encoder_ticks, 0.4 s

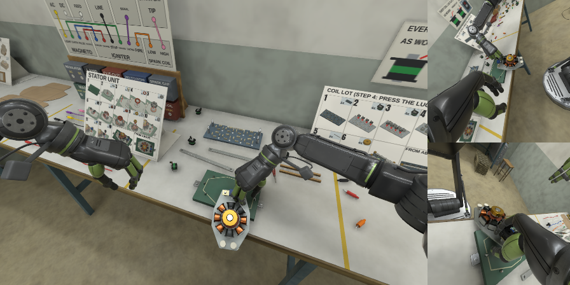R joints 74 30 -85 79 113 -74 -79, 454 -65 855, 1 1 -100, -52 85 1, 29, tips 15 26 124, 24 68 125, 6 71 125, -10 40 63, -21 39 58. L joints 124 81 -118 123 116 -60 -33, 361 254 1005, -1 1 -100, -36 93 1, 24, tips 15 -27 124, 24 -66 125, 6 -66 126, -10 -41 66, -21 -39 60. Torso joints 404. Base. Head 6 41. Camera 107 10 1381, 75 7 -66, 10 -100 0
2886,2386,1081,2951,3337,1207,1145,29,15,26,124,24,68,125,6,71,125,-10,40,63,-21,39,58,3456,2967,701,3443,3370,1366,1670,24,15,-27,124,24,-66,125,6,-66,126,-10,-41,66,-21,-39,60,404,0,0,2048,2112,2517

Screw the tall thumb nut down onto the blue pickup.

2886,2386,1081,2953,3336,1208,1148,31,15,24,125,24,70,125,6,70,126,-10,40,68,-21,39,59,3456,2968,701,3444,3370,1365,1671,24,15,-27,124,24,-66,125,6,-66,126,-10,-41,65,-21,-39,60,404,0,0,2048,2114,2516
